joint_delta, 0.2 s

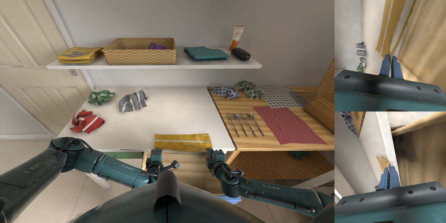R joints 24 54 -80 114 -33 -61 10, 423 -220 833, 87 0 -50, -50 -1 -87, 4. L joints 54 19 -117 103 -13 -90 27, 423 49 831, 87 2 -49, -49 -1 -87, 7. Torso joints 471. Base. Head 0 43. Camera 112 0 1404, 73 0 -68, 0 -100 0

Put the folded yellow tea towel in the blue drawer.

R500500499499506501498496 L500500500500500500500501 B500500500 E501499
